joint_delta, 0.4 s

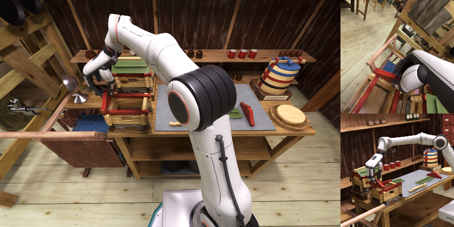R joints -32 25 70 11 80 -89, 542 456 207, 0 0 -100, -2 100 0, 13, tips 21 49 177, 33 83 178, 8 83 178, -14 61 79, -31 60 72. Torso joints 369. Base. Camera 20 157 634, 67 -1 -74, -1 -100 0

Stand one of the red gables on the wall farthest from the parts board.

R502504510508491489487t500518495i499491497m500490496r500500500l501500500 B500500500
